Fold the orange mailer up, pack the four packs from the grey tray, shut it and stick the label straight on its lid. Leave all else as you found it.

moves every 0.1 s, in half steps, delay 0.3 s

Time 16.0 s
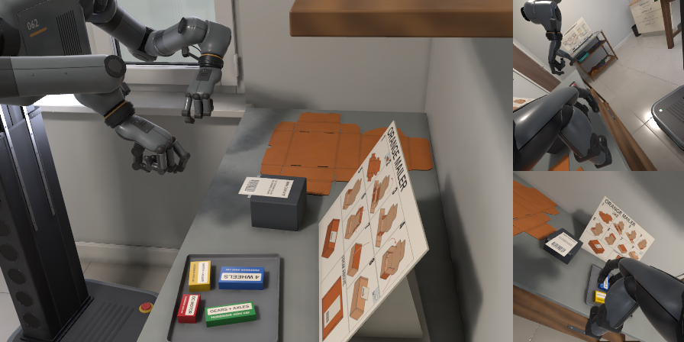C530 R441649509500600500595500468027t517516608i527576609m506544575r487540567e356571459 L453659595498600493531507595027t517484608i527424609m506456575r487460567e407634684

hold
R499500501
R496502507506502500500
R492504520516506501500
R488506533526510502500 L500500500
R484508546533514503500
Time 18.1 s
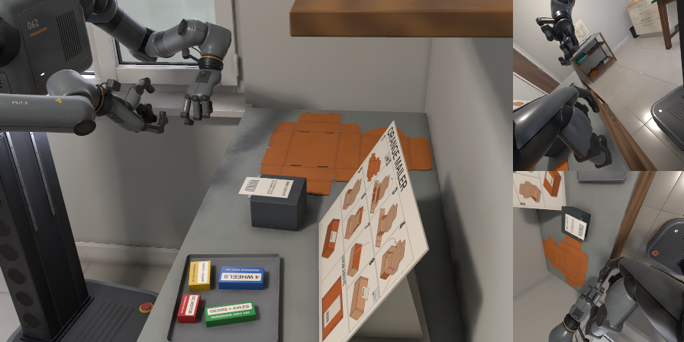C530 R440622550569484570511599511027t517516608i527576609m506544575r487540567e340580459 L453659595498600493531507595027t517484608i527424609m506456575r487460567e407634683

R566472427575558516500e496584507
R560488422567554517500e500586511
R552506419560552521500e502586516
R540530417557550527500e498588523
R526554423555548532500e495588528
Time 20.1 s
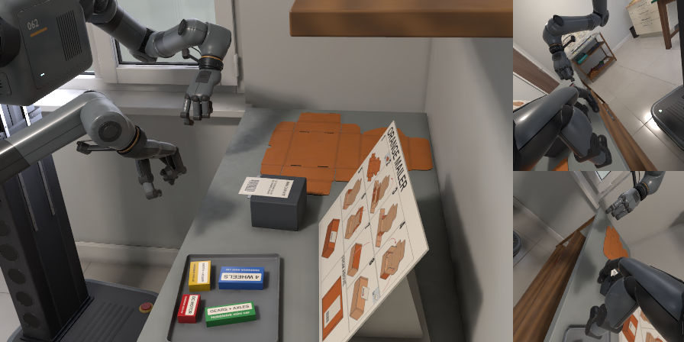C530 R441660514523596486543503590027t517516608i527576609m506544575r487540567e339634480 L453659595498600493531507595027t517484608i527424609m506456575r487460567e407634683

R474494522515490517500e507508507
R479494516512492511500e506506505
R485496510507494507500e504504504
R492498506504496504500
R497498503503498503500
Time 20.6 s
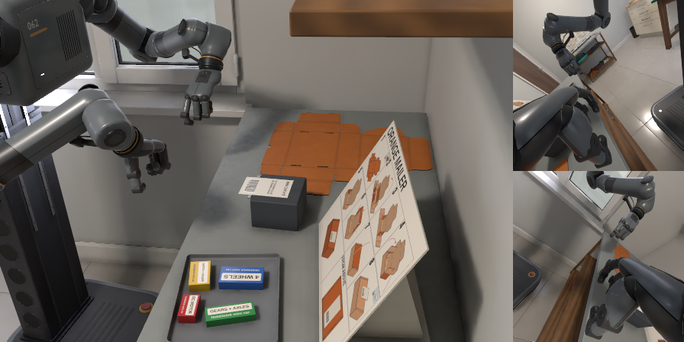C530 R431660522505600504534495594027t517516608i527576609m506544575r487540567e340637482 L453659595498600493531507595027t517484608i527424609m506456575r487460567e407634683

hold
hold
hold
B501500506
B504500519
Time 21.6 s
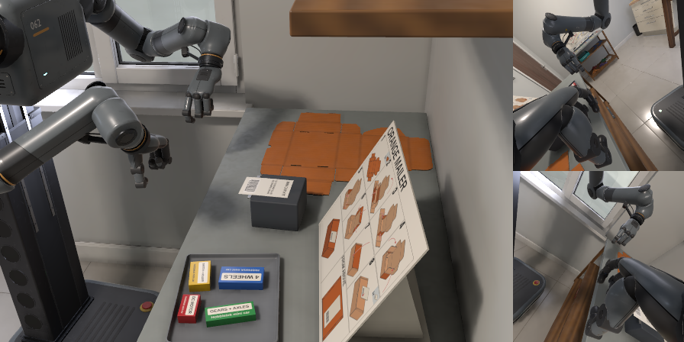C530 R436659528502600507525493597027t517516608i527576609m506544575r487540567e353637482 L454659601499600493525507597027t517484608i527424609m506456575r487460567e401634688

B514501572
B513501569
B512501562
B511501552
B508500539
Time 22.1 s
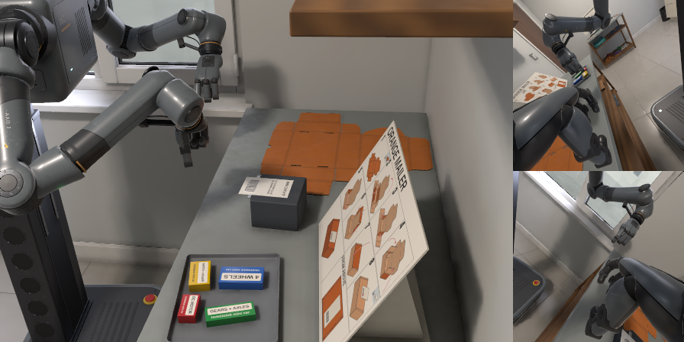C530 R456659552500600507499493600027t517516608i527576609m506544575r487540567e388637486 L455659628500600493499507600027t517484608i527424609m506456575r487460567e381634697

B505500524
R498498496 L500498497 B503500509
L501498496 B506500492
B514500473
R503502497 L504502498 B524499455
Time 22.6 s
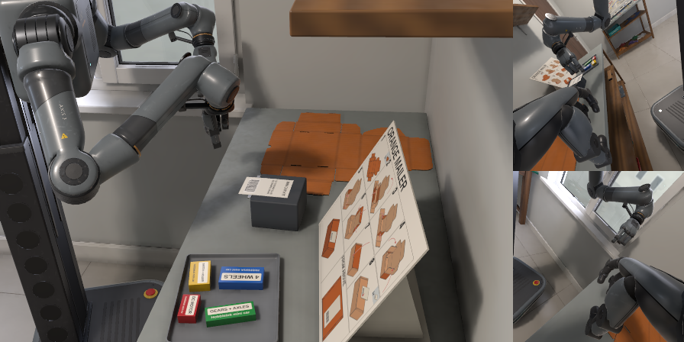C530 R465659569498600507484493598027t517516608i527576609m506544575r487540567e405637491 L452659643501600493483507598027t517484608i527424609m506456575r487460567e370634700

B533498442
L508502497 B537498436
R503502497 L504500496501502501500 B538498435
B537498437
B532498445
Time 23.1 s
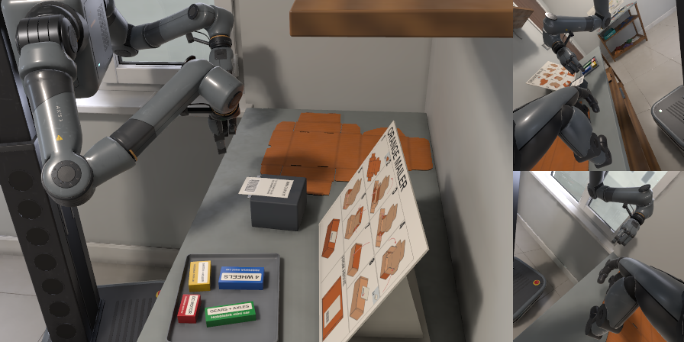C530 R473659555500600507498493600027t517516608i527576609m506544575r487540567e402637486 L471659630501600493497507600027t517484608i527424609m506456575r487460567e403634698

B524499459
B514500478
L493498504
R495496506 L493498507499498499500
hold
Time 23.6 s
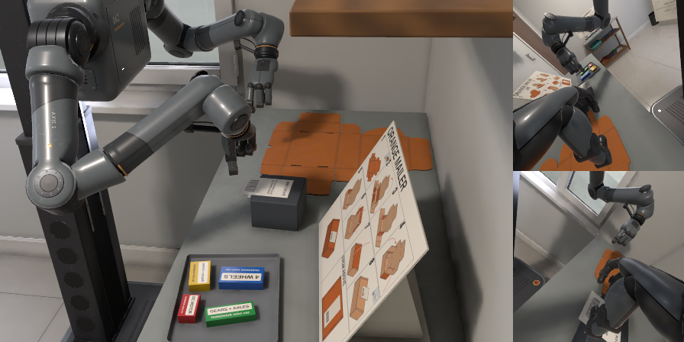C530 R481659534501600507518493598027t517516608i527576609m506544575r487540567e397637481 L494659608498600494518506598027t517484608i527424609m506456575r487460567e437634689

hold
L503500497
hold
hold
hold
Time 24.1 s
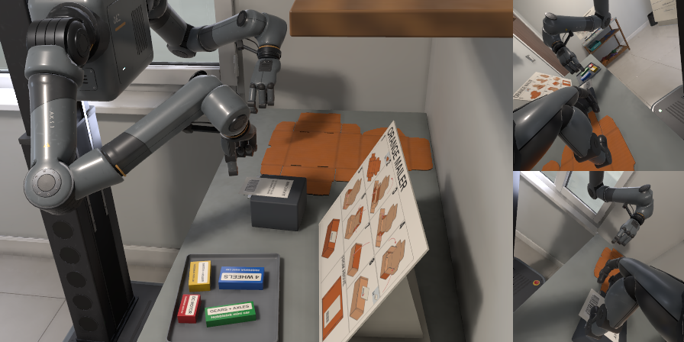C530 R480659534501600507518493598027t517516608i527576609m506544575r487540567e398637481 L494659608499600493518507598027t517484608i527424609m506456575r487460567e436634690

R515502545497500500500 L517504543503500500500
R532506588496500502500 L535510583506500500500
R538508605494500500500 L542518595506500500500
R535512602494500500500 L539522589506500500500
R532516594496500499500e562518545 L532526580507502498500
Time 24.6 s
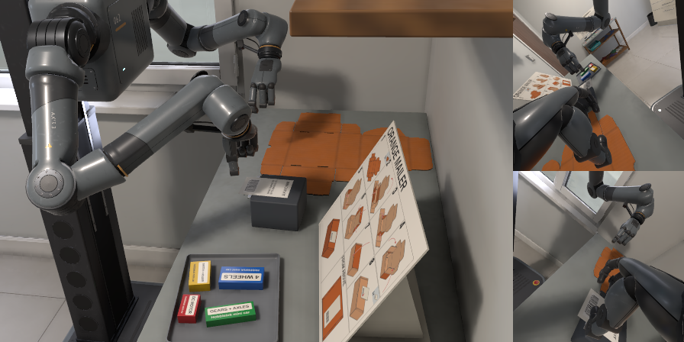C530 R483660540501600506518494598027t517516608i527576609m506544575r487540567e405638484 L496659614499600495518505598027t517484608i527424609m506456575r487460567e435631692

R528518587496500499500e558518549 L529530569507502498500
R528522581496502499500 L526540560507500498500
R528528578497502500500 L524552556
R526538574497500500500 L521568550504500498500
R523550569496500499500 L517578543
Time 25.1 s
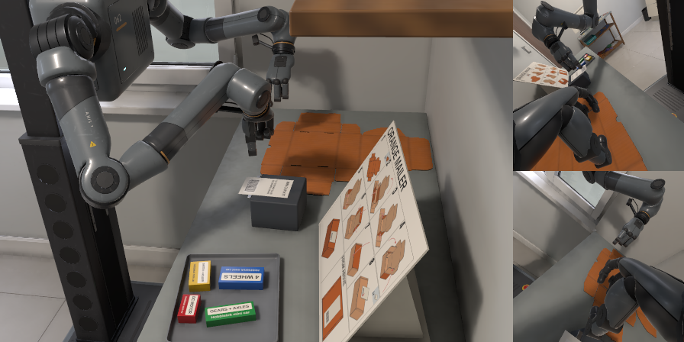C530 R492664566500600501518499598027t517516608i527576609m506544575r487540567e422642495 L506666636500600500519500598027t517484608i527424609m506456575r487460567e434628696

R520566563 L512572531504500498500
R520576557499500499500 L509558520
R515570545499500499500 L505532510
R511556532499500499500
R505532515
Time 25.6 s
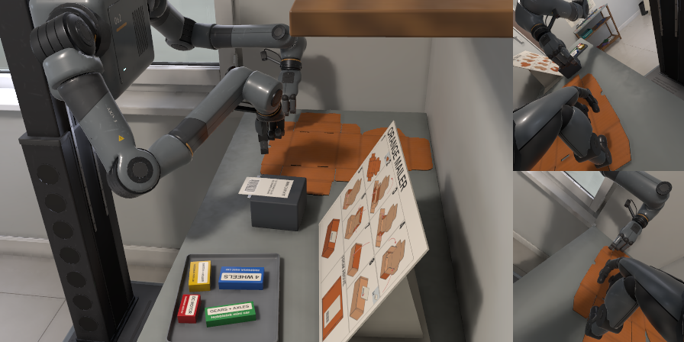C530 R498678585499600498518503598027t517516608i527576609m506544575r487540567e431644507 L511685648501600503518497598027t517484608i527424609m506456575r487460567e434630694

hold
L500500500
L500500500
R500502500 L500502500
R500516500 L504516501
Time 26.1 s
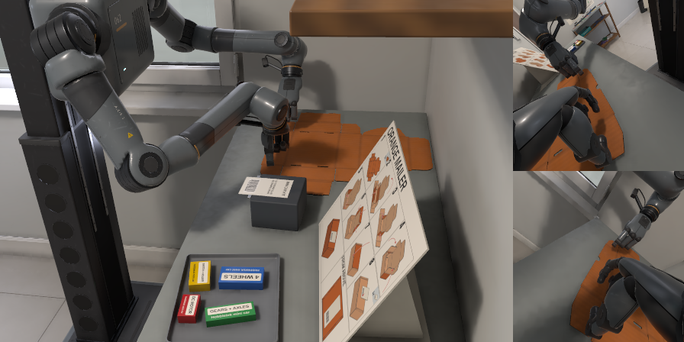C530 R500688590500600496518504598027t517516608i527576609m506544575r487540567e432645511 L511687649501600503518497598027t517484608i527424609m506456575r487460567e434630694

R500530500 L508530500500502500500
R500528500 L507528498
R500520500 L503518500
R500516500500502500500 L500514500
R499512499 L499514501
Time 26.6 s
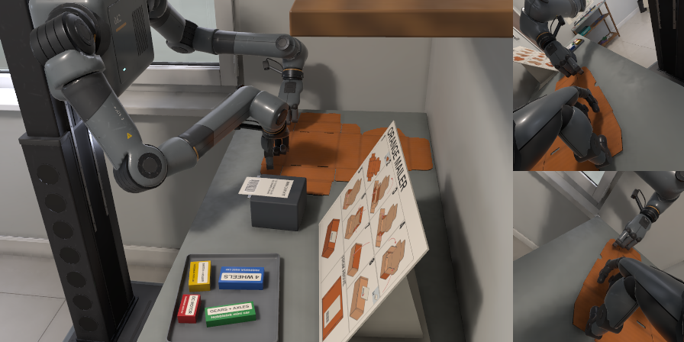C530 R500692590500600497518503598027t517516608i527576609m506544575r487540567e431646511 L512692649501600503519497598027t517484608i527424609m506456575r487460567e436632692

R499510499 L499514501
Li500499502
Ri500501502 Li500499503
hold
R499508499 L497512503i500498504
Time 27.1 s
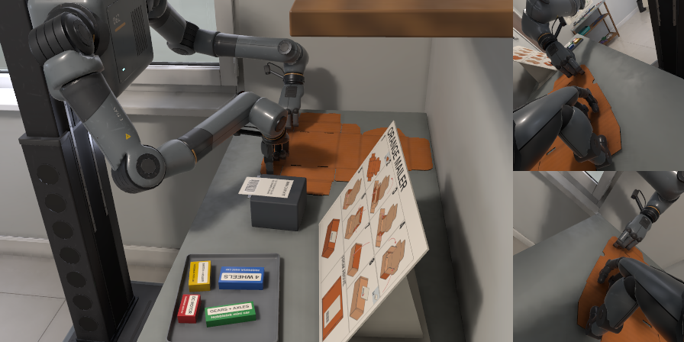C530 R500694590500600497519503598027t517516608i527575608m506544575r487540567e430646512 L513693649501600503519497598026t517484607i527425607m506456575r487460567e436632691

R492506503 L490508507
R479506508 L478506515i500497504
R461506518i500502503 L460506522
R446506526i500503503 L444508530i500497503
R440506529e463516507 L439508533i500496503
R443508526i500504502e465514508 L440508531501500501500
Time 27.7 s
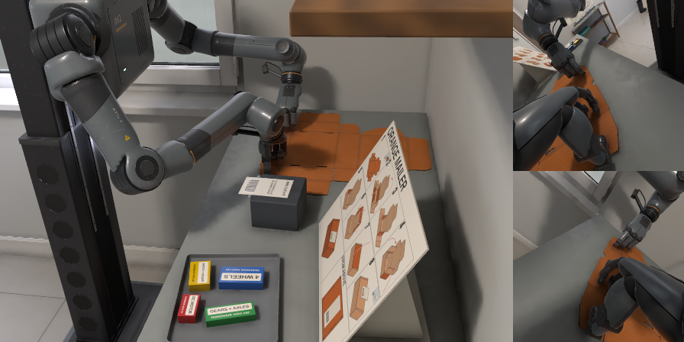C530 R496694592500600497519503598026t517516608i526574608m506544575r487540567e428647512 L509693651501600503519497598026t517484608i527425609m506456575r487460567e432631694

R455508521i500505502e473510505 L453510524
R471506514e483506503 L469508515
R483496506 L483498509
R493484499i500505502 L495486506i500496502
R497472489506500500500 L502476513494500500500
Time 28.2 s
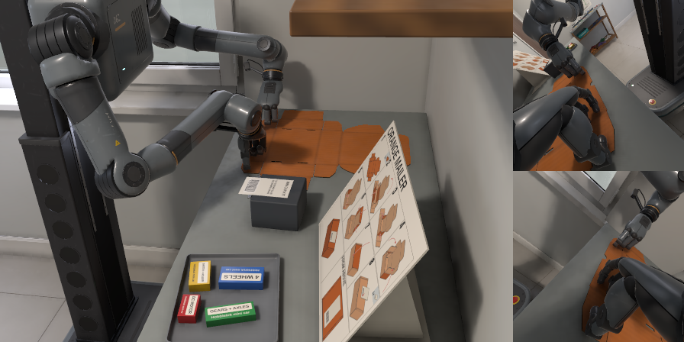C530 R484694598500600497519503598027t517516608i527575609m506544575r487540567e420650513 L496693657501600503518497598026t517484608i527424609m506456575r487460567e420628698

R498466476511500497500i500498499 L506470525487500502500i500501498
R495474462513500498500 L508478535487500502500i500503498
R493486458513498498500 L511488538490500502500i500503498
R496496472i500498499 L506496525493500502500
hold
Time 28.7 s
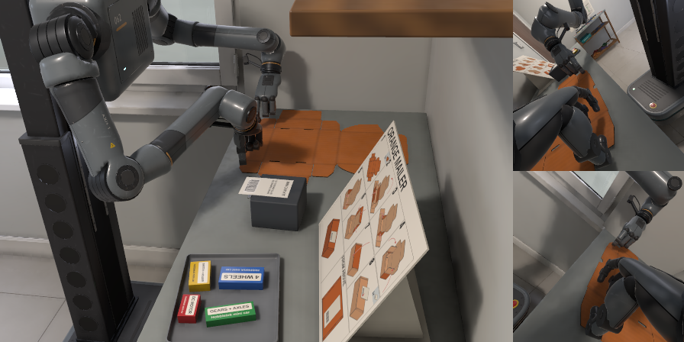C530 R482687594501600504519496598028t517516608i527578610m506544575r487540567e417650507 L496687662500600496518504598028t517484608i527422610m506456575r487460567e419626700

hold
L500500500
R501504499 L501502499
R514518488 L513518498
R523534478 L523534497
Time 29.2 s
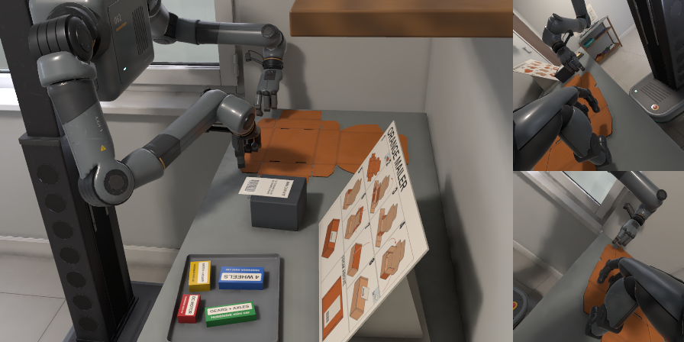C530 R482687591501600507518493598027t517516608i527576609m506544575r487540567e414649504 L497687665499600493518507598027t517484608i527424609m506456575r487460567e419626700

R519534482 L520532497
R508524494 L507524498
R500516500 L499518499
R497516500 L497516500
hold
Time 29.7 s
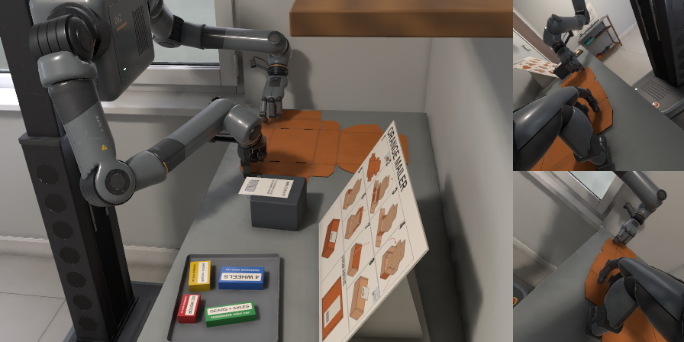C530 R486693587501600507518493598027t517516608i527576609m506544575r487540567e415649504 L501693665499600493518507598027t517484608i527424609m506456575r487460567e424628698

R500510500
hold
hold
R503506511i500500501 L497510492
R503504523 L495504485t500500501
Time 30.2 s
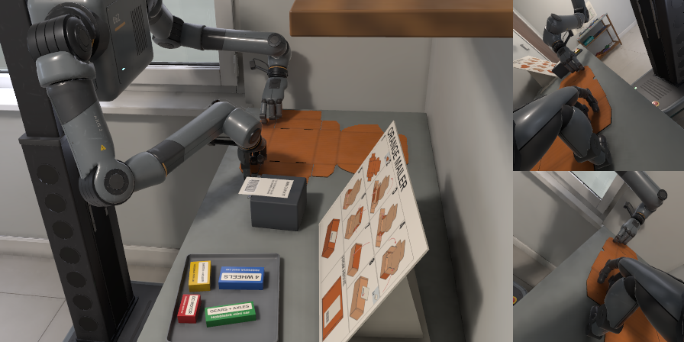C530 R485694587502600507518493598027t517517607i527576609m506544575r487540567e415649504 L501694665500600494518506598027t517483607i527424608m506456575r487460567e424628697

R503504523t500500501i500501501 L495502482499500501500
R502504518i500502501 L497502483
L497504486i500498501
R500504508i500502501 L498504490
R500500508 L498500493i500499500
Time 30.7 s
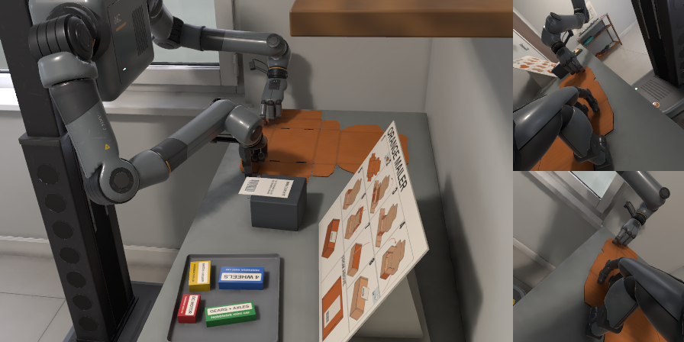C530 R486694591501600506519494598027t518516608i527575609m506544575r487540567e417649506 L500693662499600494518506598027t517484608i527425609m506456575r487460567e423629697

R499494507 L498496493t500499500i500502499
R500488506t500501500i500499499 L498490493t500495499i499506498m500500499r500500499
R500482506t500505499i499494498m500500499r500500499 L498484493t500490498i499510497m500500497r500500497
R500478508t501513497i499487495m500500497r500500497 L495478490t501486497i499511496
R500476511t501520495i499483493 L495476487t500497498i500495501m500500501r500500501
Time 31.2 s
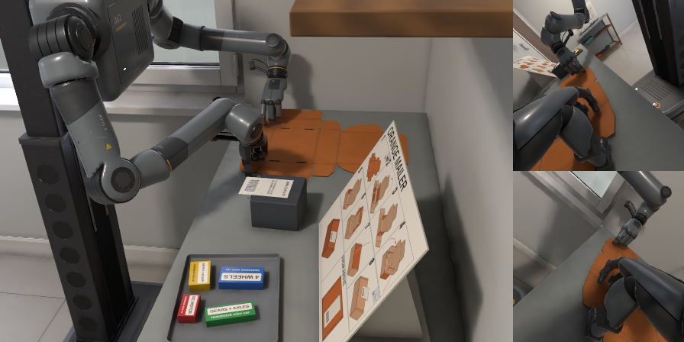C530 R486693591501600506519494598029t517514609i527577610m506544575r487540567e417649506 L500692662499600494518506598029t517486609i527425609m506456574r487460567e423629697

R500474517t500503498i501505501m500500501r500500501 L495476485
R502472521i501511504e510504515 L497476480
R504472528t500502498 L495476476t500496498m500500501
R504476531 L494478472t500495497
R504480534t500504498 L492482468
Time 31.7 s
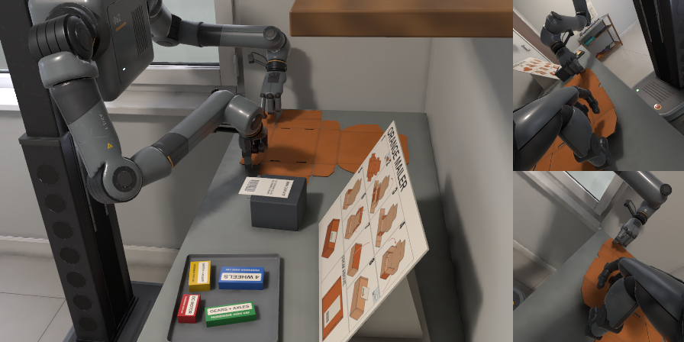C530 R486687593502600506519494598026t517515608i526571608m506544574r487540566e419649507 L500686660500600494518506598029t517486609i527425608m506456574r487460566e422627699

R504486537504498501500t500501500 L493488466494500503500t500499499i500502500
R504498534517498500500t501504500i500496499m500500499r500500499 L495502468482500505500t501497500i500504499m500500499r500500499
R504510531531498496500t501504500i500495499m500500498r500500498 L495512470468502508500t501497500i500505499m500500498r500500498
R504516531538500495500t501505500i500495499m500500497r500500497 L492516468461502510500t500495500i500505499m500500497r500500497
R505520535538500495500t501505500i499495499m500500497r500500497 L493518466459500511500t500496501i500505500m500500497r500500497
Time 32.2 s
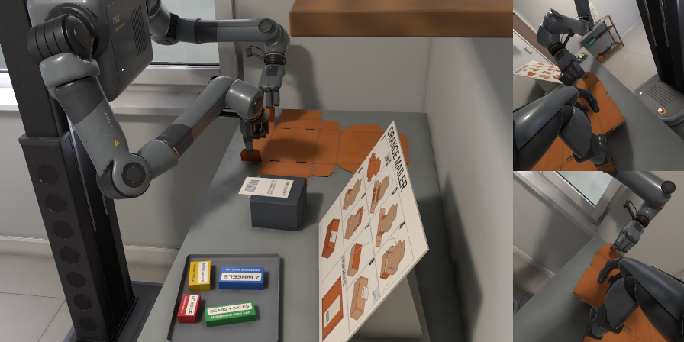C530 R488679600503599511518489598027t517516607i527575609m506544575r487540567e422649511 L499679653500599490518510598025t518482607i527426608m506456575r487460566e422627699

R511506538539500493500 L498504470459500508500t500496501i500504500
R505498532538500492500t500504499i500496499m500500498 L493498469463500507500t500495500i500504500m500500498
R502504527534502493500t500503500i500498500 L489504468468500505500t500497500i500501500
R504512525530500495500 L492512468472500506500t500497499i500501500
R506520525521500495500t500502500i500498500 L496520475479500505500t500497500i500502500m500500501
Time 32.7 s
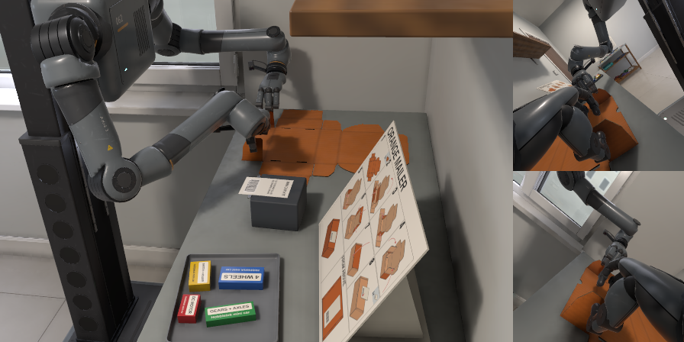C530 R489681610508590543516456588018t517522607i526568607m506544571r487540563e415652512 L497680644492590456517544588016t518477607i526433608m506456571r487460563e422634693

R506524522513500498500t500503500i500497500m500500501 L498526479487500502500i500503500m500500501
R502524518506500500500t500504500i500496500 L495524482t500497500i500504500
R500518514t500505499i500496499m500500501 L495520485t500496499i500504499
R500512508t500505499i499495499m500500499 Lt500495499i499504499m500500499
R500502500t501505499r500501499 L501502499t500495499i499504499r500499499
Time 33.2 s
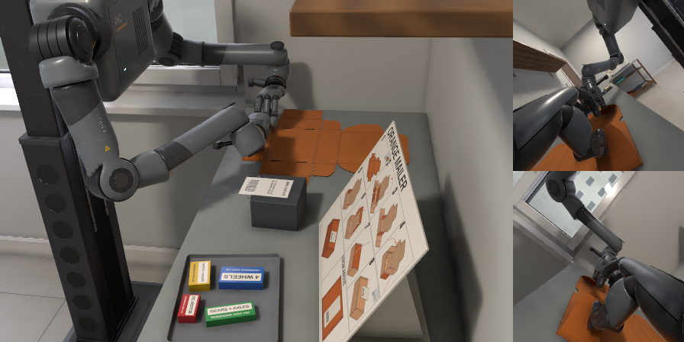C530 R491686616511581558515441580012t518526607i526564607m506544571r487540563e414653516 L495685637489581442515559579010t518473607i526436608m506456571r487460563e423639687

R498484490493500502500t500501500i500499500m500500501r500501500 L503484508507500498500t500499500i500501500m500500501r500500501
R497468480483500503500t500497501i501505502m500500503r500500502 L503468520517500497500t500504501i501496502m500500503r500500502
R494466472473500505500t499492502i501510503m500500504r500499504e505494486 L504466528528500496500t499510502i501490502m500500504r500501504
R492474468463500507500t499496501i500506502m500500503 L505472535537500493500t499505502i500495502m500500503
R493486463463500507500t500493501i501508501 L508484538535500492500t500507501i501492501m500500502
